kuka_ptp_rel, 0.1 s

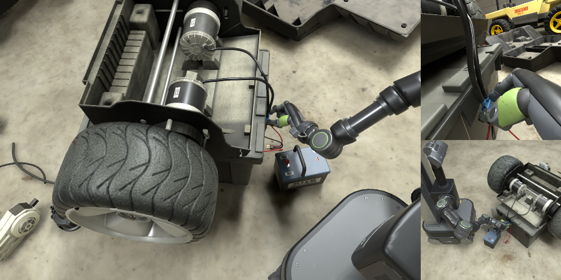R joints 100 54 43 122 -5 66 4, 532 -121 243, 67 47 -57, 62 -78 8, 8, tips 16 32 114, 21 62 112, 7 51 61, -12 48 55, -26 45 51. Torso joints 136. Camera 172 295 1119, 42 -23 -88, -63 -77 -10

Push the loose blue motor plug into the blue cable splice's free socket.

PTP_REL {A1 -0.04, A2 -0.05, A3 0.01, A4 -0.07, A5 -0.01, A6 -0.02, A7 0.04}
GRIP(0.0)
